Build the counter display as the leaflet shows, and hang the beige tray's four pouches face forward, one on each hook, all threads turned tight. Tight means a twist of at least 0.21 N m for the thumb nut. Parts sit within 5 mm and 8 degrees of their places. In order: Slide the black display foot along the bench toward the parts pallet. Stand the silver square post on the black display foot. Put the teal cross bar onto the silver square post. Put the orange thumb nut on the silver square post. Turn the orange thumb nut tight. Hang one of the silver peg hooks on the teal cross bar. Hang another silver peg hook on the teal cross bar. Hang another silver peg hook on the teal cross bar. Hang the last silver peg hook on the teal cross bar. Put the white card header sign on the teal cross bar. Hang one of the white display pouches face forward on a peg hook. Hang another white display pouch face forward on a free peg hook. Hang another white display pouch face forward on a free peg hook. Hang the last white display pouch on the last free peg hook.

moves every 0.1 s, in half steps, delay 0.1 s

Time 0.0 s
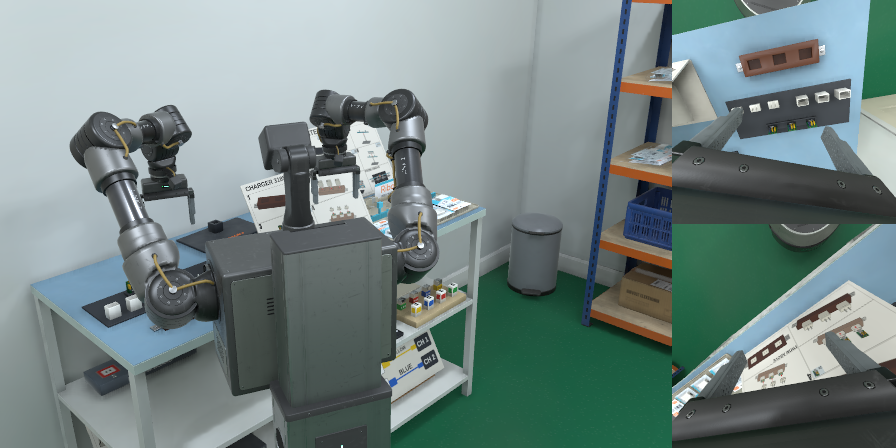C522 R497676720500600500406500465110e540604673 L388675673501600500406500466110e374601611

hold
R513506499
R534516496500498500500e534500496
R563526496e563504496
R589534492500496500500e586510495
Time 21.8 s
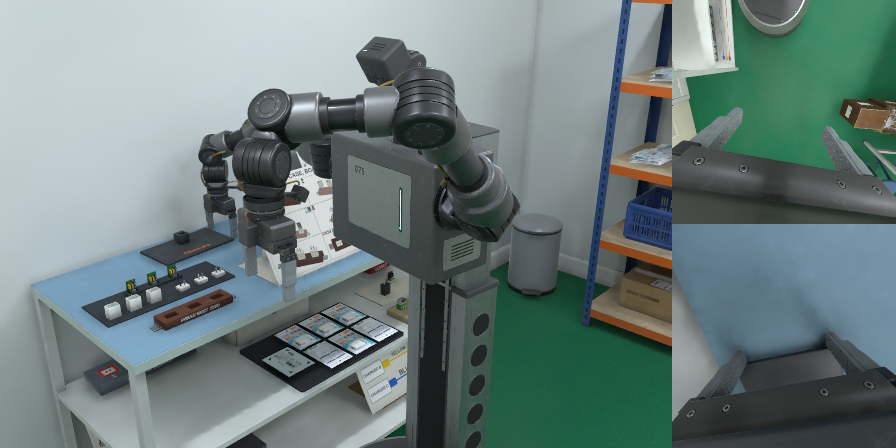C522 R401728787502600502573500432110e450631764 L469640516500600501559500420110e533566520

R461500457
R459500452
R459500452
R461500453
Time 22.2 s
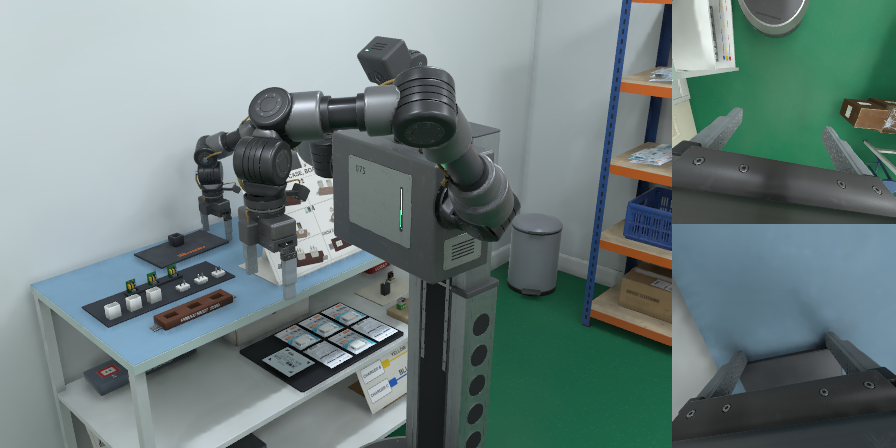C522 R397728782502600502573500432110e447631762 L469640517500600500559500419110e533566520

R462500455
R462500455
R462500455
R461500453
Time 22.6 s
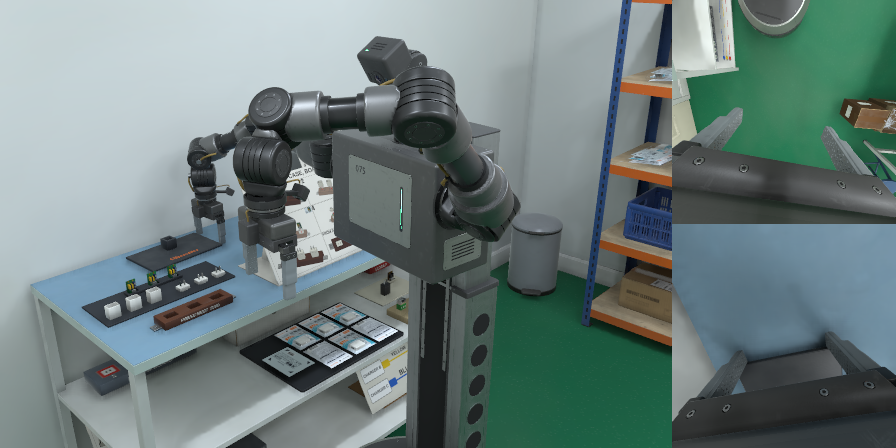C522 R393728776502600502573500432110e444632761 L469640517500600500559500419110e533566520

R459500452
R460500455 L497502497
R462500455
R462500455
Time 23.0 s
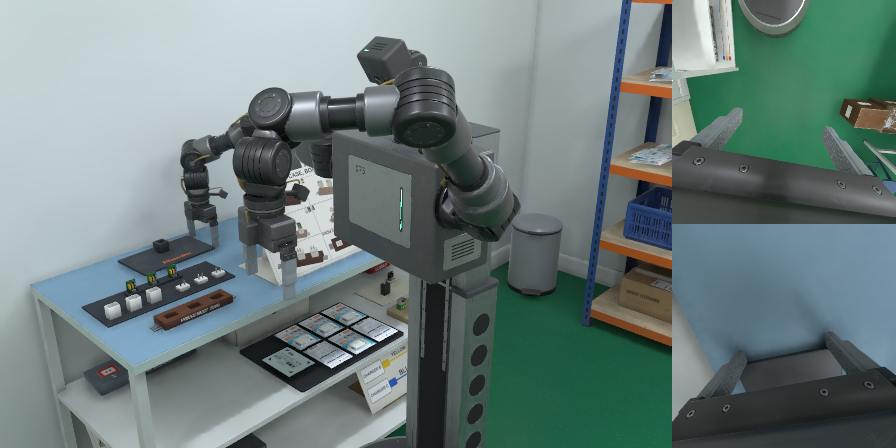C522 R388728770502600502573500432110e440632758 L469640517500600500559500419110e533566520

R461500453
R461500453
R461500453
R462500455
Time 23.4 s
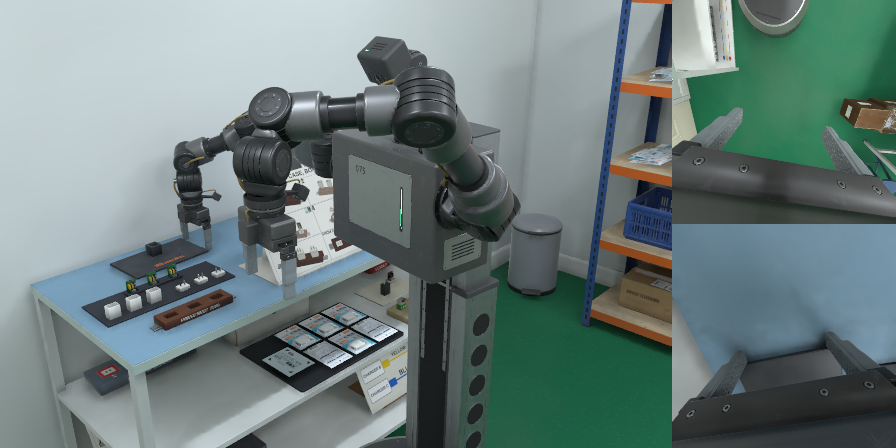C522 R384728765502600502573500432110e437633755 L469640517500600500559500419110e533566520

R462500455
R462500455
R462500453
R461500453
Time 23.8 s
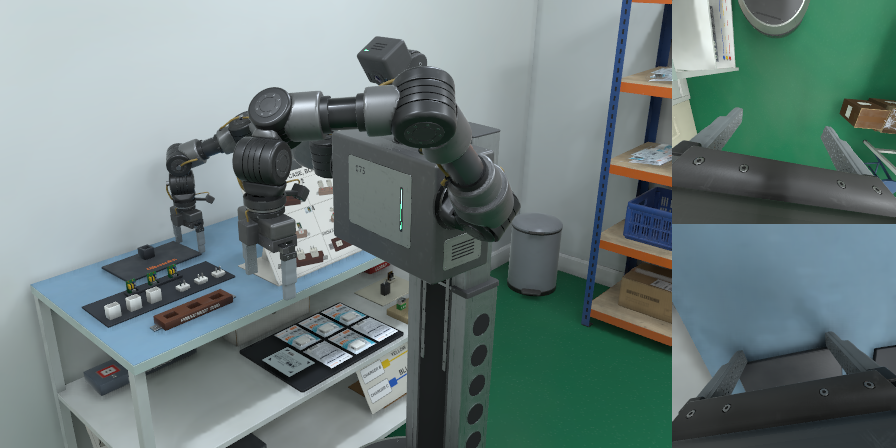C522 R379728759502600502573500432110e432634752 L469640517500600500559500419110e533566520

R462500453
R461500453
R462500453
R462500453
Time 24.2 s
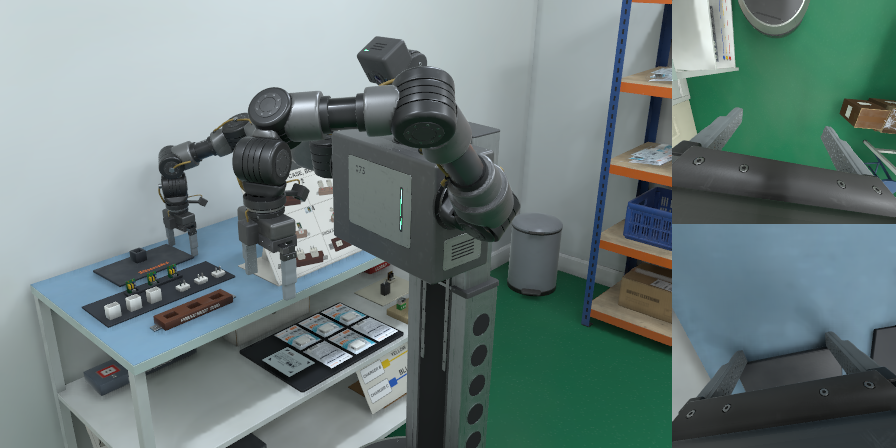C522 R374728753502600502573500432110e428635748 L469640517500600500559500419110e533566520

R464500456
R462500453
R462500453
R461500453
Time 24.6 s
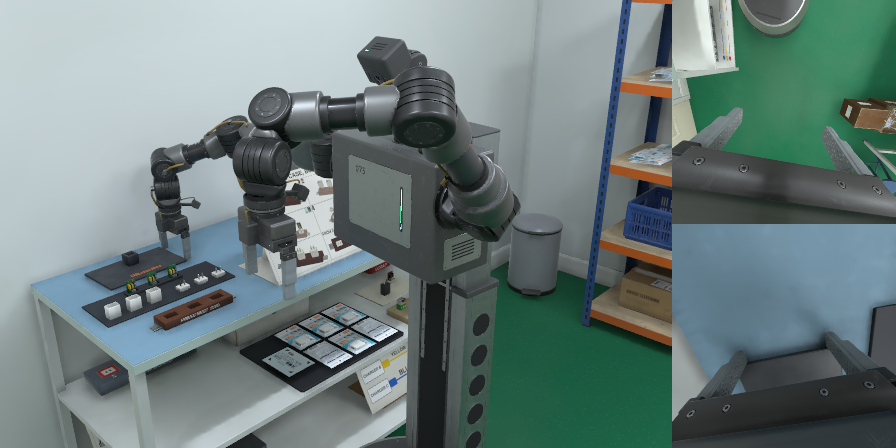C522 R370728748502600502573500432110e424636743 L469640517500600500559500419110e533566520

R462500453e478498474
R466500456e479496476
R472500464
hold
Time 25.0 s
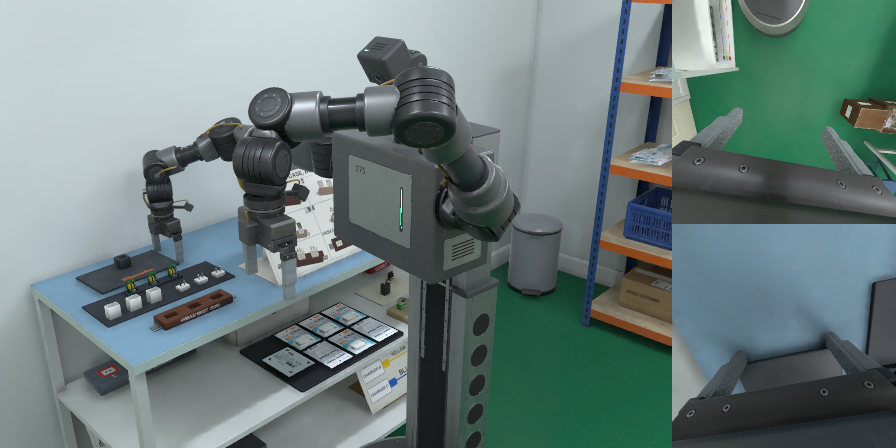C522 R366728742502600502573500432110e420636739 L469640517500600500559500419110e533566520

hold
hold
hold
hold
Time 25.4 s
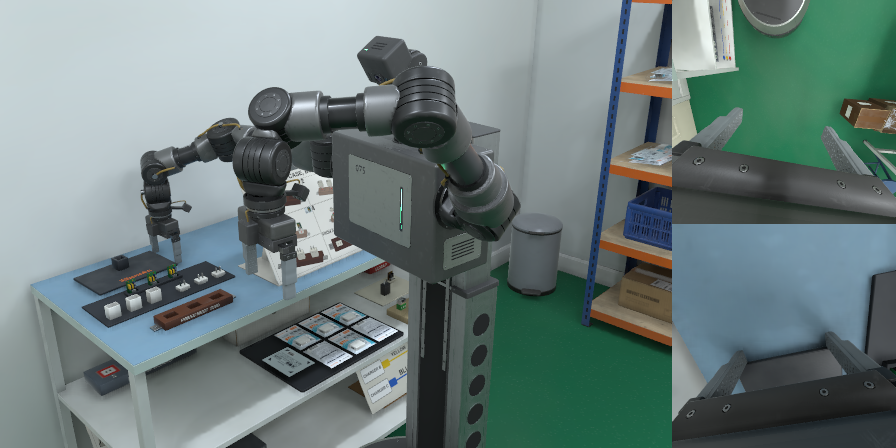C522 R366728742502600502573500432110e420636739 L469640517500600500559500419110e533566520

R496492493
R505480503
R513450507497494503500
R519428513497494505500
R546442530494494507500 L504500501
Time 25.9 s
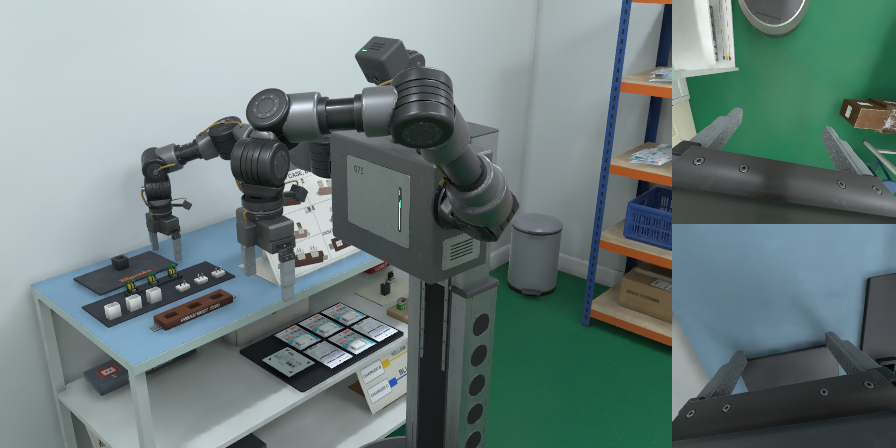C522 R366722742500600500575500433110e425633745 L469640516500600501560500420110e533566519

R574476550490494508489
R588502560488494507500 L497500503
R586514559487492509462 L497498503
R586516553487492511500 L500500500
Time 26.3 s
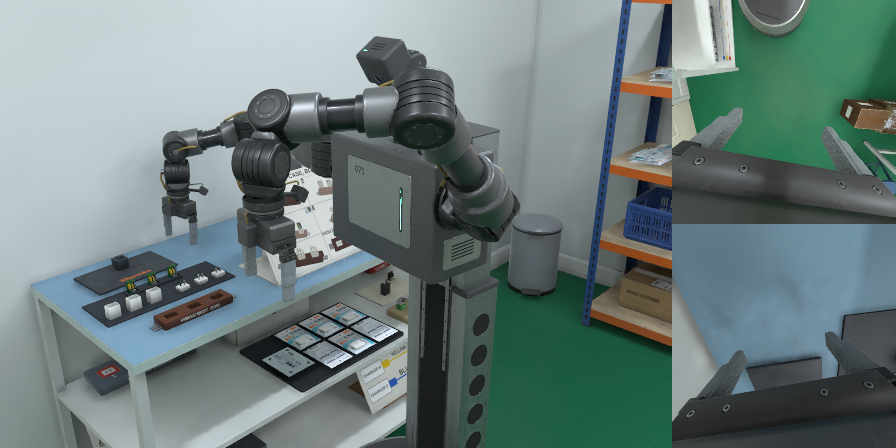C522 R381718753495600494577500436103e444632761 L469640517500600501559500420110e532566520

R588512552485492511460
R588504550485492511462e606506546 L505500495
R588500552487492511462e606506538
R588494552489492510500e602502530 L500500500
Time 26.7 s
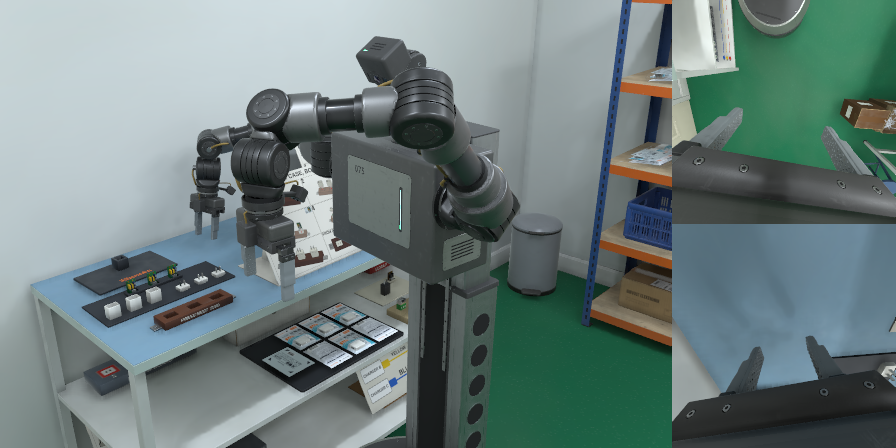C522 R398720763489598484581500441045e466633771 L469640516500600501559501419110e533566520

R590488552490494508489
R587482549492496506500
R581480546
R565484537
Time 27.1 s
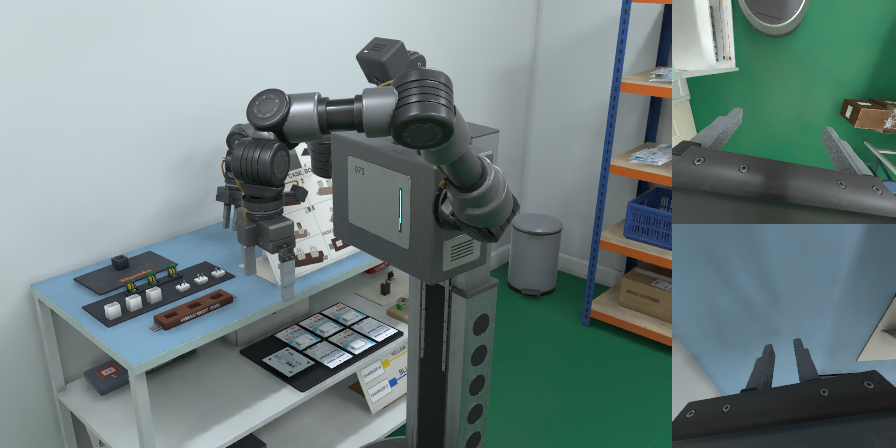C522 R415717774484596477583501444027e484630775 L469640516500600501559500419110e532566520

R546488528
R523494516
hold
hold
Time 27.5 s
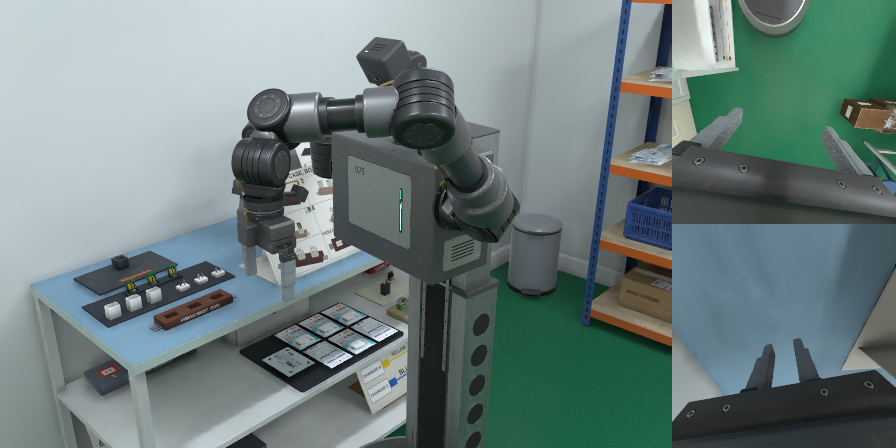C522 R423715779484596477583501444027e489628775 L469640516500600501559500419110e532566520

hold
hold
R500494500e502502500 L502494500e500494498
R500482500e502488500 L500482500e500480498
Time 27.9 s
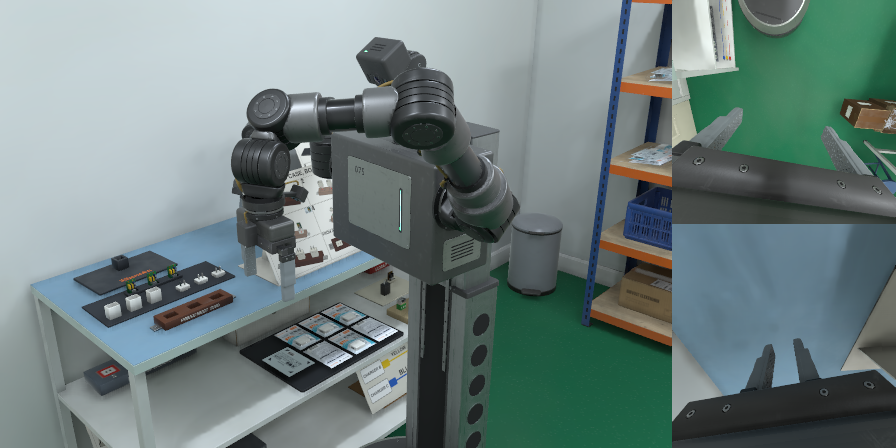C522 R423715779484596477583500444027e489629775 L469640516500600501559500419110e533566520

R500466500e500468500 L500466500e500464500
R502452500e500454500 L500452498e501454502
R500444498e502450500 L502444499e501450504
R500446498e502450500 L502446500e501452504
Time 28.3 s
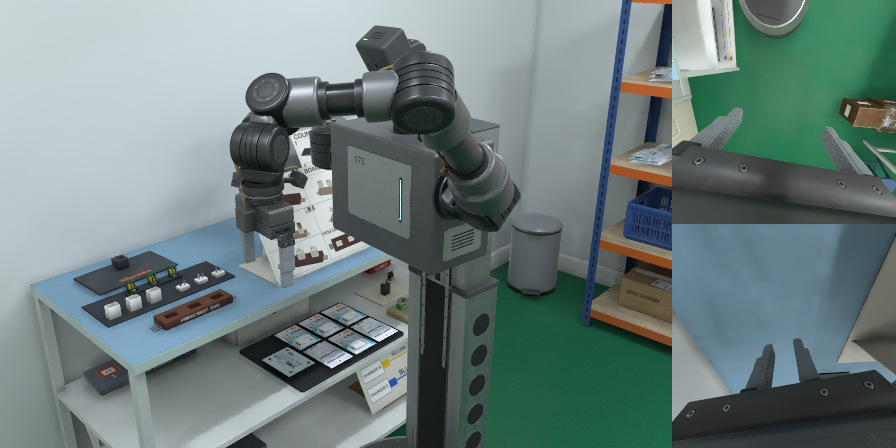C522 R423706779484596477583500444027e489621775 L469631516500600501559501420110e533557520

R500456500e500456500 L500456500e500456500
R500474500e498468500 L500474500e500466494
R500490500
hold
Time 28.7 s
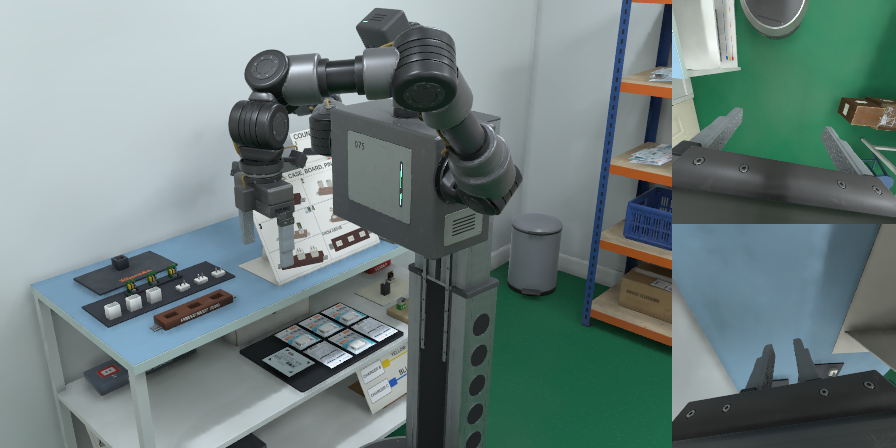C522 R423700779484596477583500444027e489614775 L469625516500600501559500419110e533550520

hold
hold
hold
hold
B496500499
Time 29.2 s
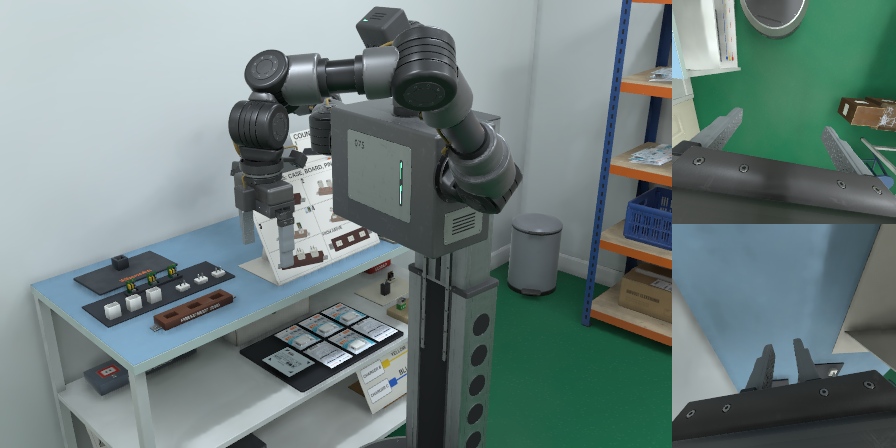C522 R423700779484596477583500444027e489614775 L469625516500600501559500419110e533550520

B487500497
B477500494
B467500490
B458501486
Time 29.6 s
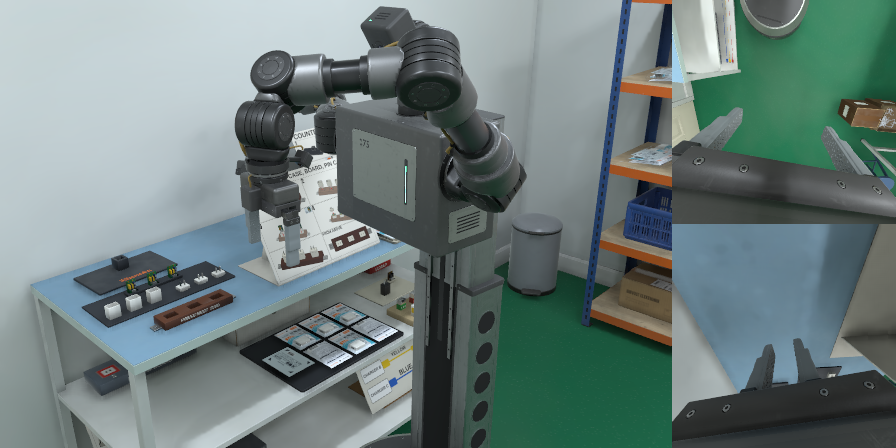C522 R431700786484596477582500443027e497614781 L474626522500600501558501419110e538550525

B450501484
B442501484
B437501485
B432501483
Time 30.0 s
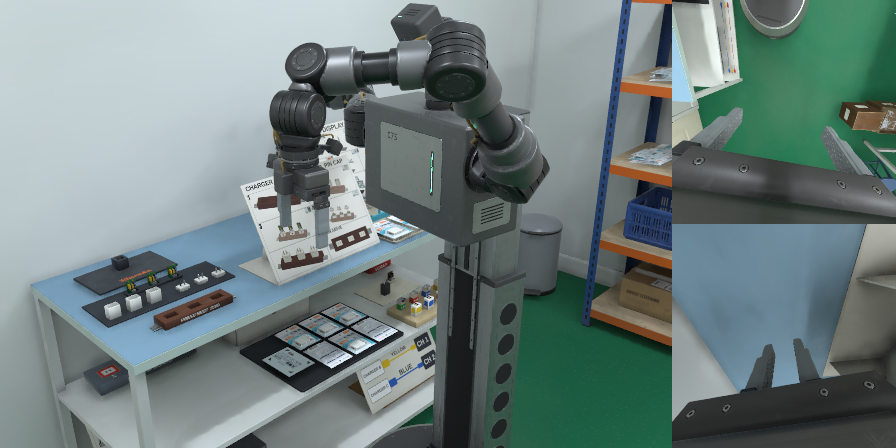C522 R457700805483596478580500440027e523614797 L487625539500600501554500416110e552550539

B430501482
B429501481
B429501481
B432501482
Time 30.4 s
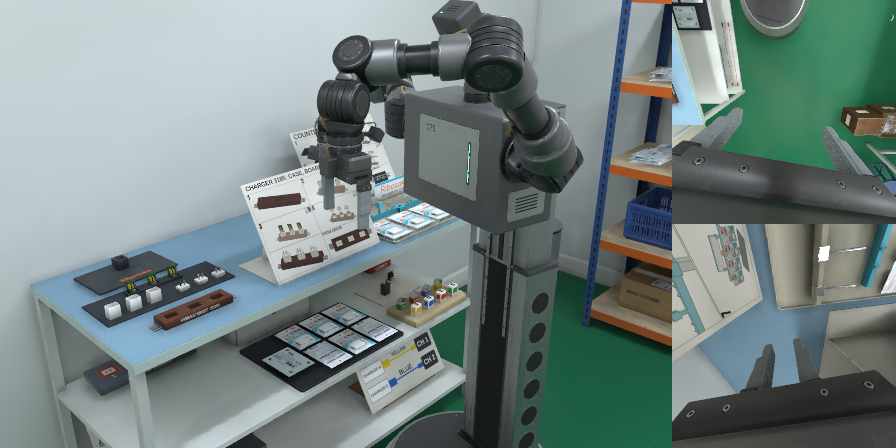C522 R491700827482596479576500435027e556614815 L507625560500600501550500413110e571550556

B434501483
B439501483
B446501486
B452501488
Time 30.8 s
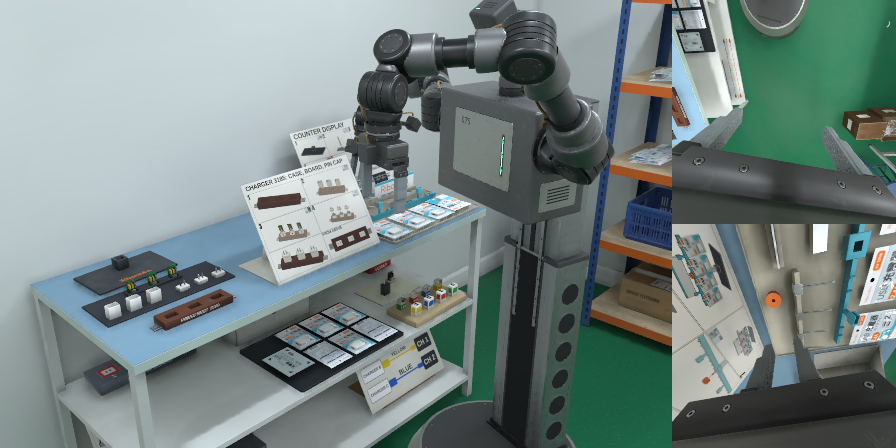C522 R521700844480596480573500432027e585614829 L525625577500600500546500411110e587550570

B461501491
R497500497500500500500 B470501493
B481500496
B491500499
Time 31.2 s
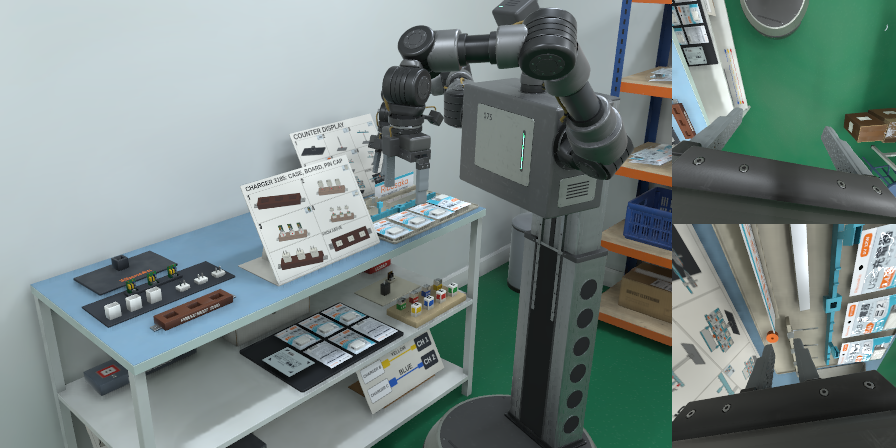C522 R537700853480596480571501430027e601614836 L534625586500600500543500410110e597550577

hold
hold
hold
hold
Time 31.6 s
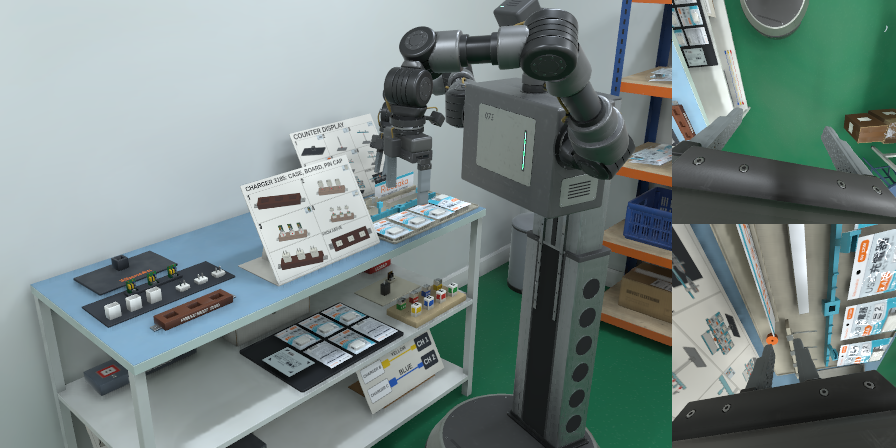C522 R537700852480596480571500430027e601614836 L533625585500600501544500410110e597550577

hold
hold
hold
hold
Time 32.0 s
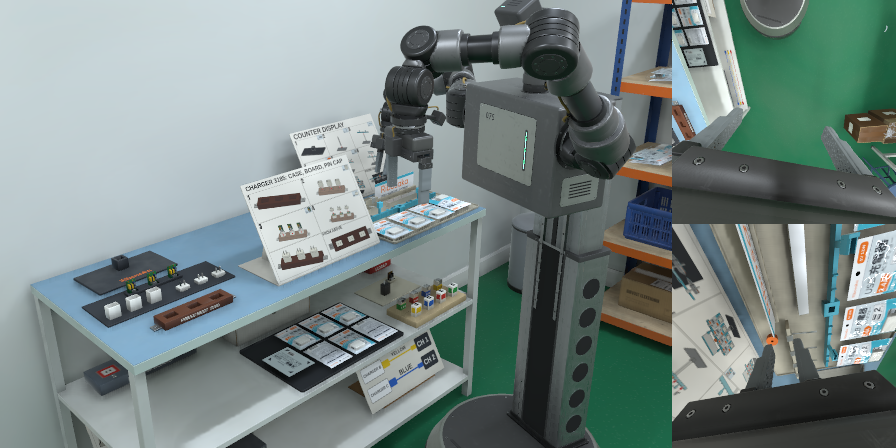C522 R537700853480596480571500430027e601614836 L534625586500600501543500410110e597550577

hold
hold
R519502505
R540508512500502498500
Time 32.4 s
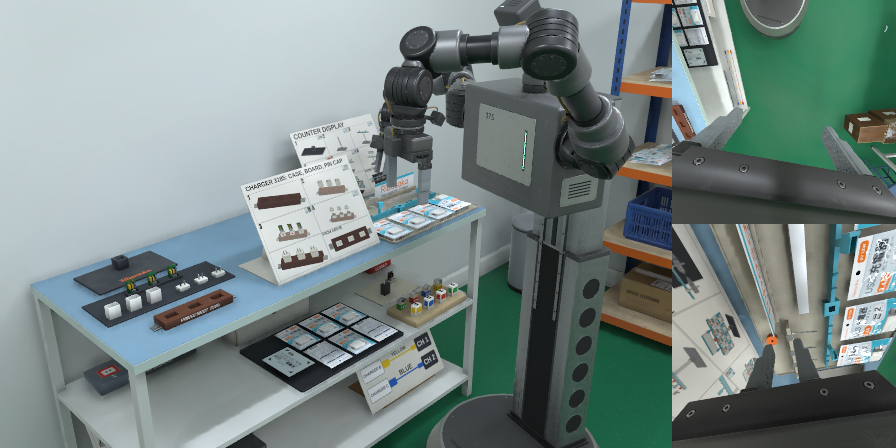C522 R538700853480596480571500430027e602614836 L534625586500600501544500410110e597550577

R565514521
R580518527502504499500
R586520528502502499500
R580522527502502499500
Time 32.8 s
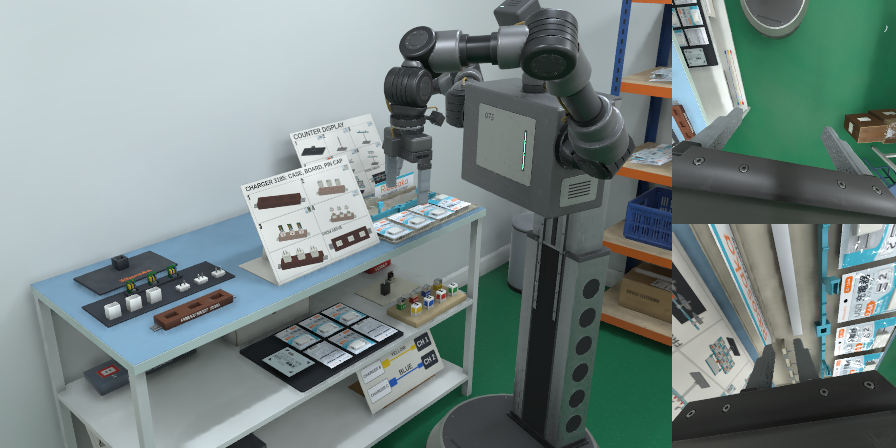C522 R553704858481596482570500429027e610613834 L534625586500600501543500410110e597550577

R562520522
R544516515
R523510508
hold
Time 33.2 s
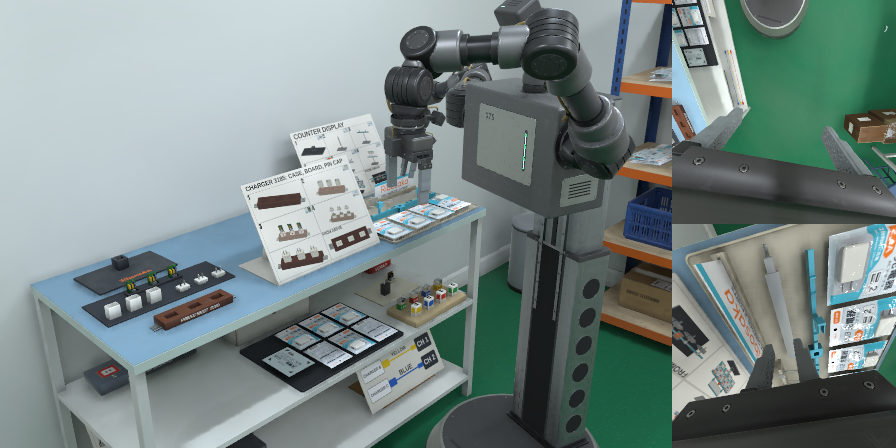C522 R562707862481597482570501428027e615614833 L534625586500600501544500410110e597550577

hold
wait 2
R500516498
R501534496
R500548498
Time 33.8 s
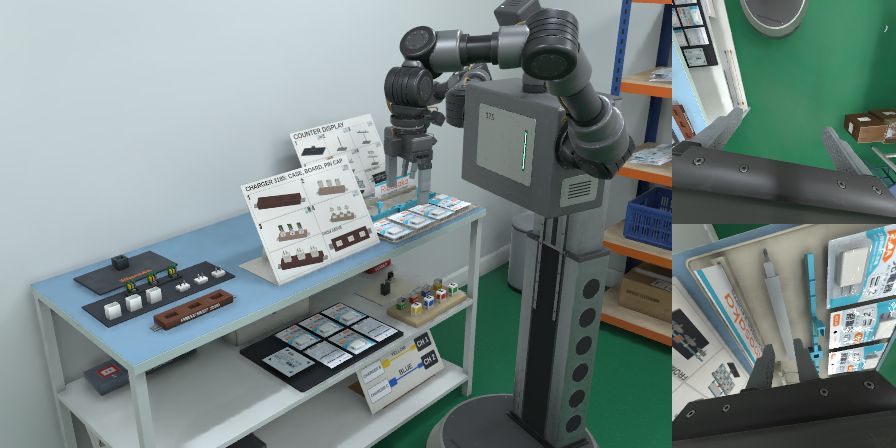C522 R563709862481597482570500428027e614616833 L534625586500600501544500410110e597550577

R500554498
R500558498
R500556498
R500548500e487538503
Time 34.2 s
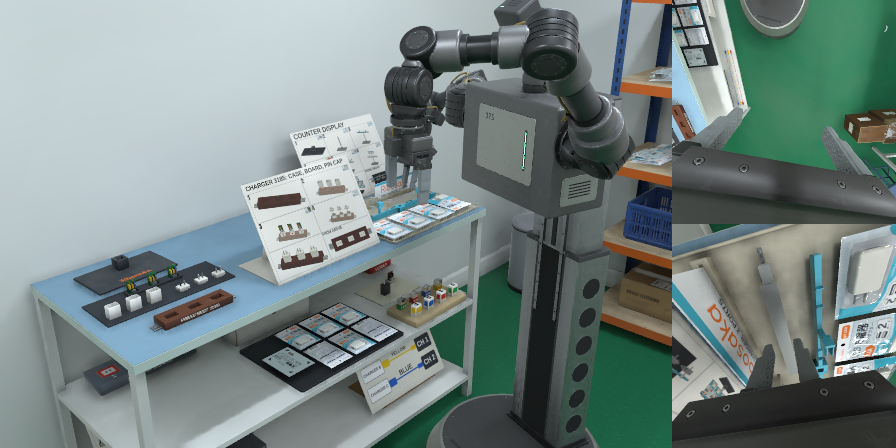C522 R563720861481597482570500428027e612623834 L534625586500600501543500410110e597550577

R500536500e492532500
R502522500
hold
hold
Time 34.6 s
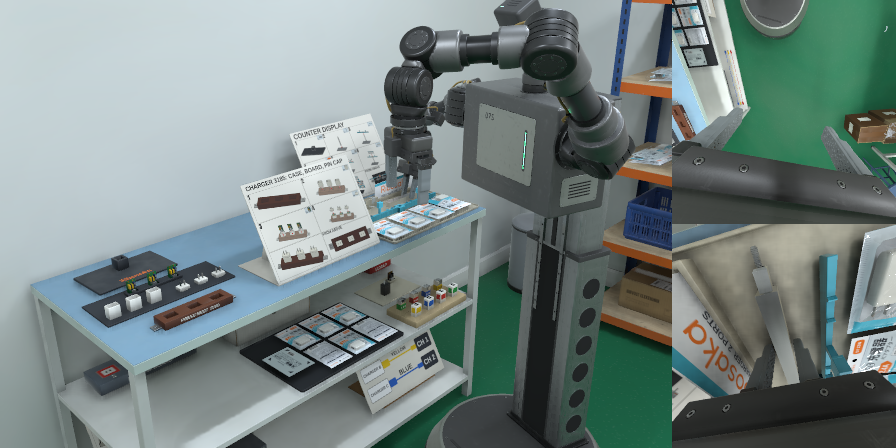C522 R563727861481597482570500428027e611628834 L534625586500600501543500410110e597550577

R500498498
R500498498500500498473
hold
hold
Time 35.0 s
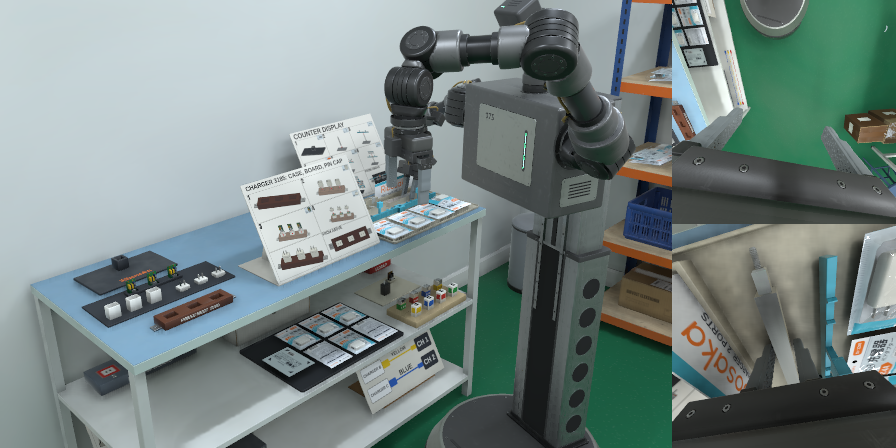C522 R563727861482597482570500428027e611627834 L534625586500600501544500410110e597550577

R500500500
hold
hold
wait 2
R500476500
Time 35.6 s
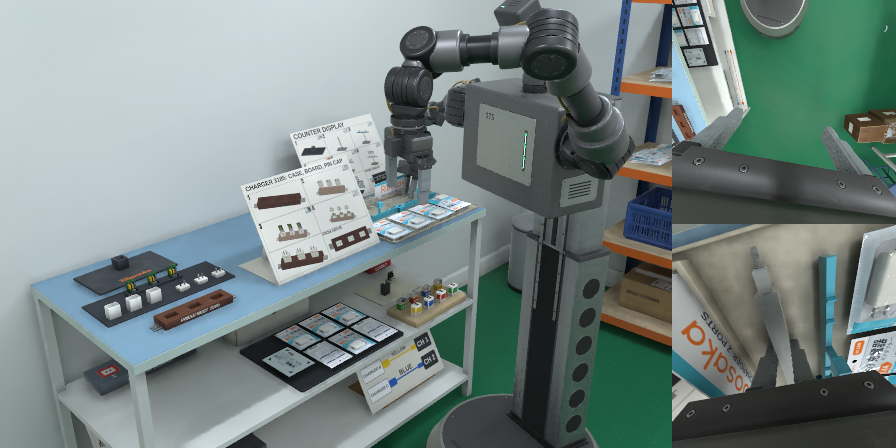C522 R563727861482597482570500428019e611627834 L534625586500600501543500410110e597550577

R498450501
R487428503507494506500
R472420505514486510500
R459422506523482514500
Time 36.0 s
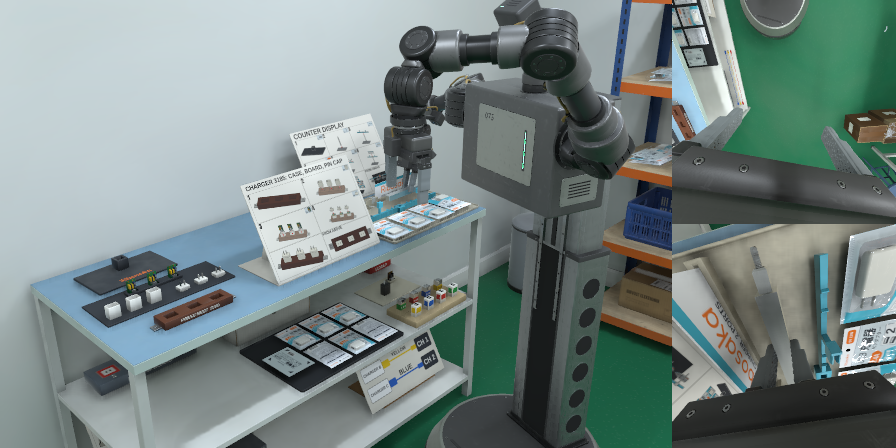C522 R561717862480597485572504430019e615619833 L534625586500600501543500410110e597550577

R450430508527478515500
R446444509529476514500
R446452509529476514500
R447458507532476512500
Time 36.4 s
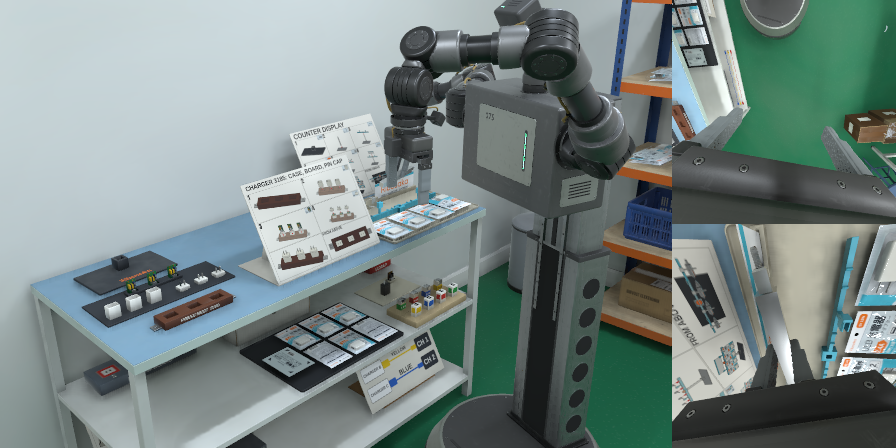C522 R551703863472596499580523445019e619613832 L534625586500600501544500410110e597550577

R447460505532478512500
R445460504532478510500e502498499
R445462504533478508500
R445464504533478507500
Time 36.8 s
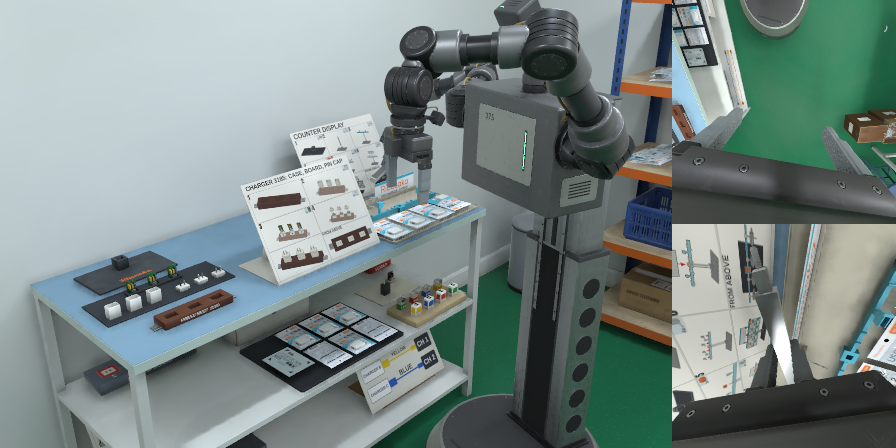C522 R540695864464592515585540465019e619611832 L534625586500600501544500410110e597550577

R446464503533478507500
R444464500534480505500
R442462500534480505500
R439460497534480503500
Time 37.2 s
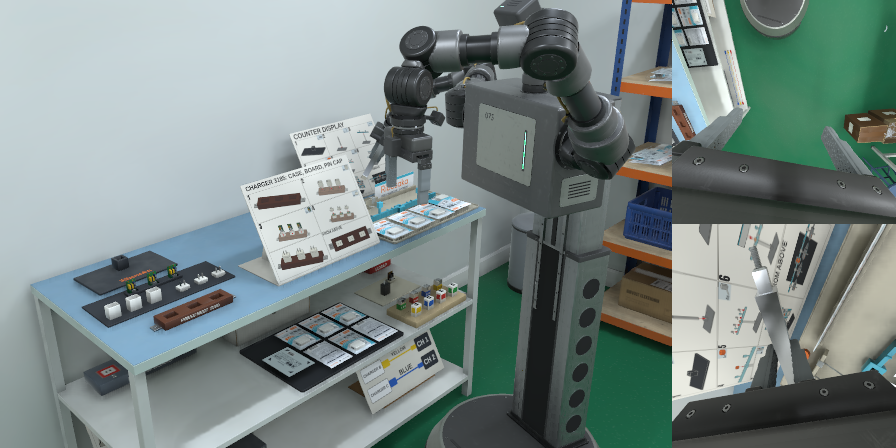C522 R529688864457585530587549488019e616609833 L534625586500600501543500410110e597550577

R443460496532482502500
R452466496529486501500
R464474497520492501500
R480486497510496501500
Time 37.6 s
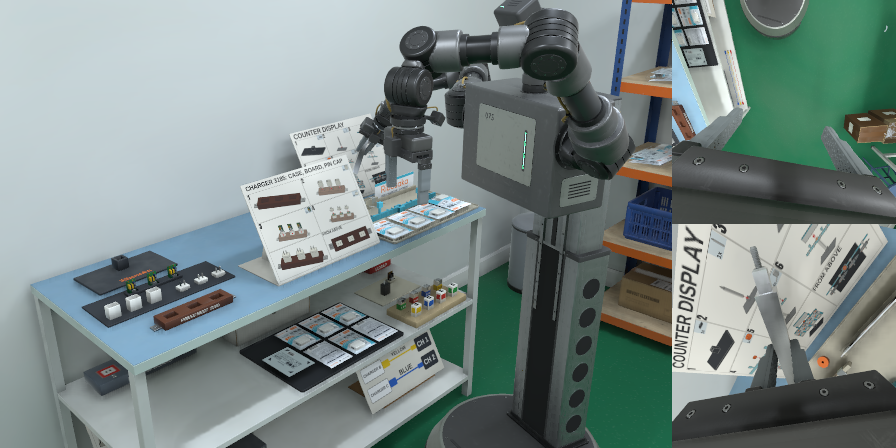C522 R518681864451576542586550509019e611607834 L534625586500600501543500410110e597550577

R494494499504498501500
hold
hold
hold
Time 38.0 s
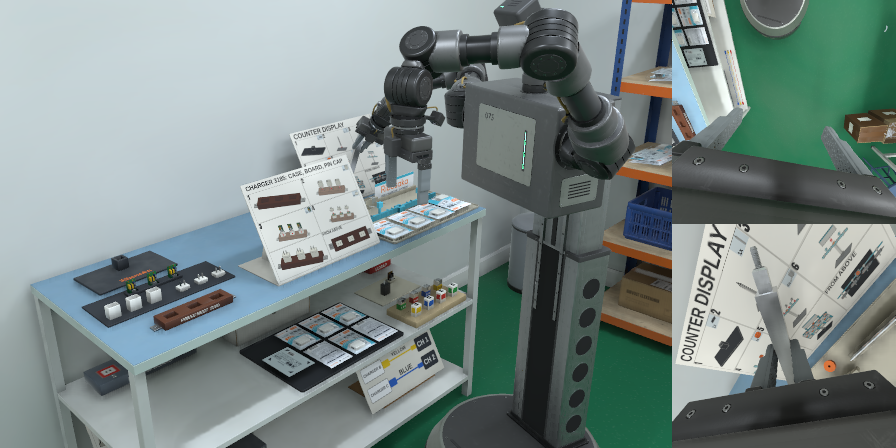C522 R516680863450575544586550512019e610607834 L534625586500600501543500410110e597550577

B503500501
B511500504
B523500509
B536500515
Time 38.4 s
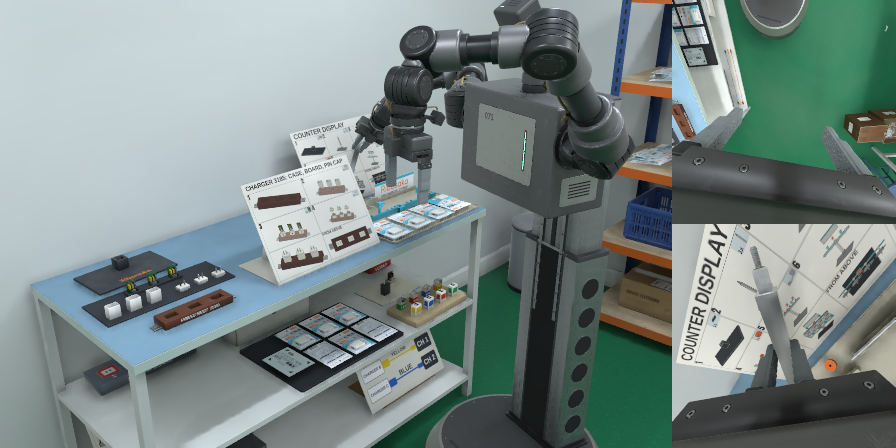C522 R513680862450575543585551512019e605607832 L533624584500600500544500410110e594550575

B546501519
B555501523
R495498495 B562502525
R499498498 B566502526
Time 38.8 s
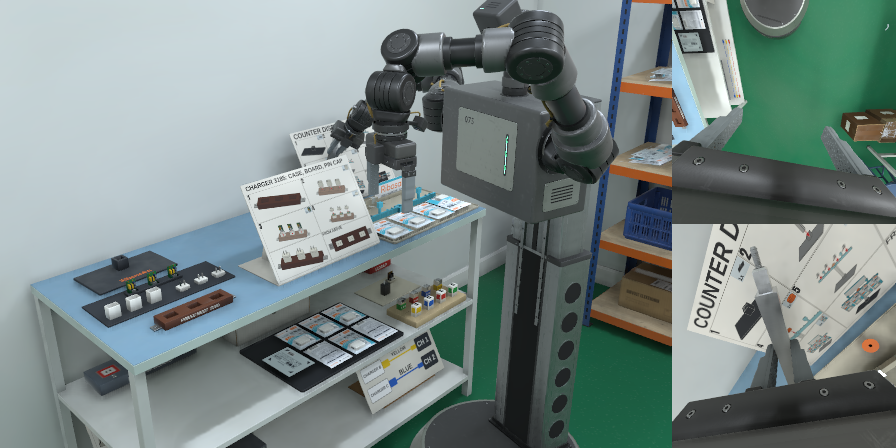C522 R485680845448575541585550517019e576607819 L520625569500600500549500413110e582550562

B567502526
L502500499 B566501525
B562501524
B557501523
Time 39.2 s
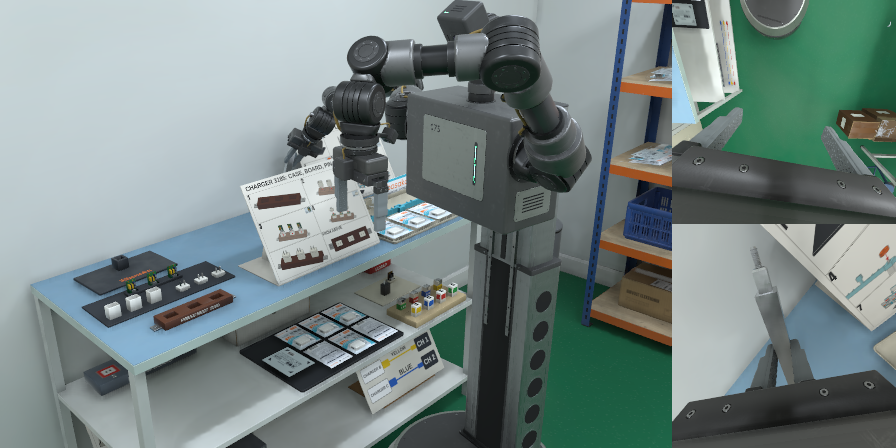C522 R449680819445575537583550523019e542607802 L505625547500600501556500417110e568550545

B548501520
B538501515
R507498504 L505496503 B527501510
Re504508501 B514500505
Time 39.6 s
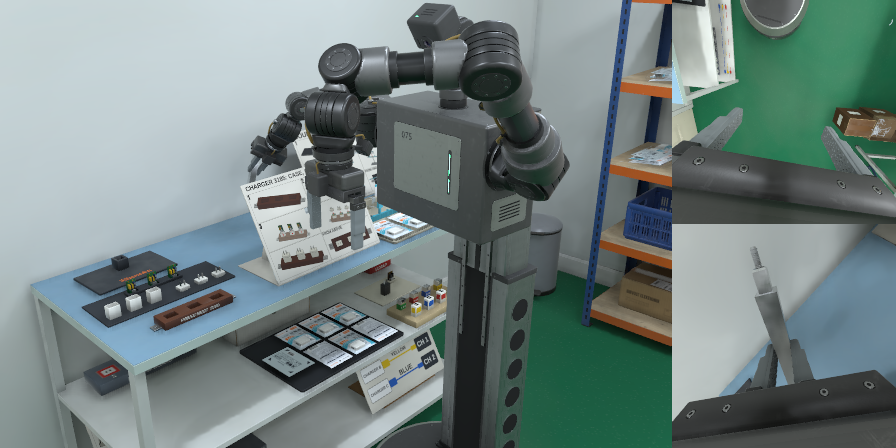C522 R425680800443575534582550528019e522607789 L496626531500600501560501420110e560550535

hold
hold
hold
hold
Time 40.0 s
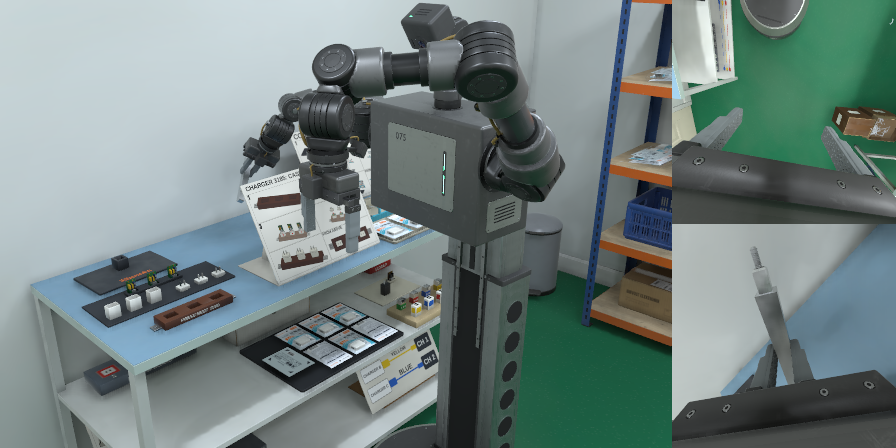C522 R423680799443575533582550528019e521608789 L496625530500600501561500420110e559550534

hold
hold
hold
hold
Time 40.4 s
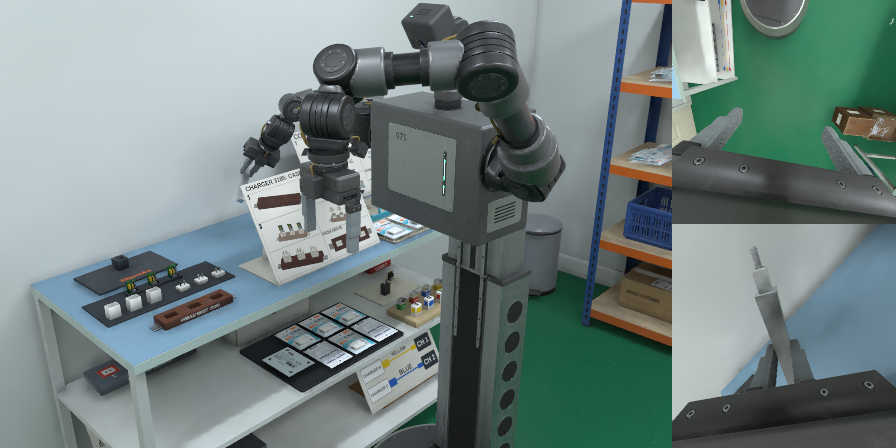C522 R423680798443575533582550529019e521608789 L495625529500600501561500420110e559550534

R485502486502498500500
R464504470506496501500
R438508451510496501500
R424512441512494501500
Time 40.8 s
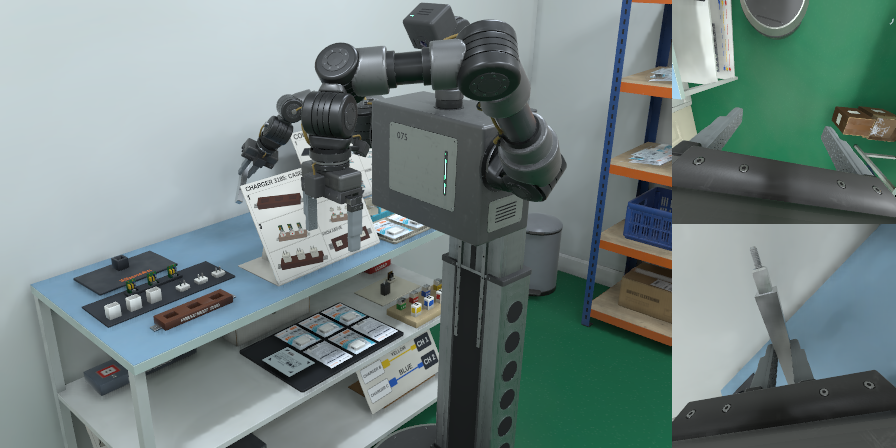C522 R419681795442574534581550531019e514609789 L496625530500600501561500420110e559550534

R415514437516492502500e399516491
R415514439520492503500e394522485
R415510439522492504500
R413508438524490502500
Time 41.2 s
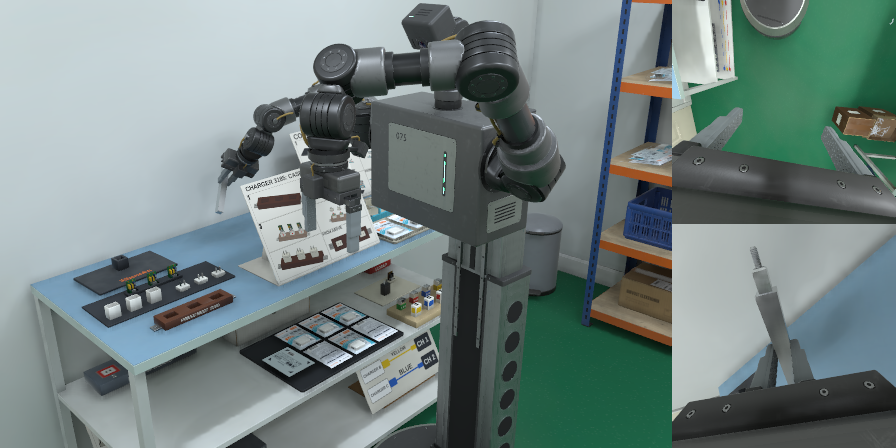C522 R402684782439568539578547541019e492612785 L496625530500600501561500420110e559550534

R413506436526490503500
R414504432526492503500
R419500430528492503500
R421498428529492501500
